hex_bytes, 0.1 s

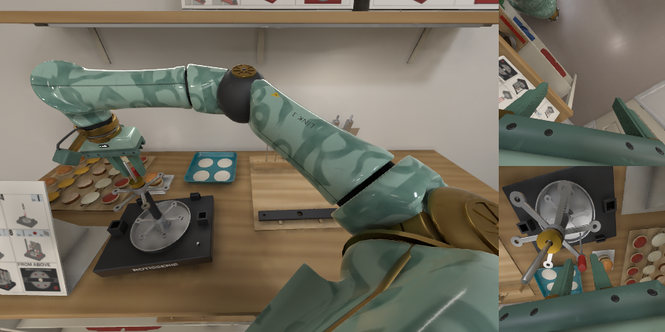R -304 289 327, -2 99 14, -99 0 -13, 29. L -716 184 -168, 0 100 0, -76 0 -65, 110. Base. Head -40 40. Camera 1429, 0 64 77, 100 0 0

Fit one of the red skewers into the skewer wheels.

800800800800800800BB9800800800800800800000800800800800800
